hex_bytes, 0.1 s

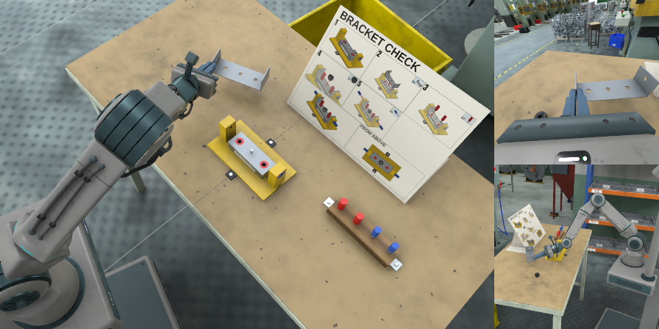R -84 922 787, 37 41 83, 91 1 -41, 2. Base. Camera 1013, 1 88 47, 100 -2 0

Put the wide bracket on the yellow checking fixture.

88F8567347B77FF81FFFF800800800
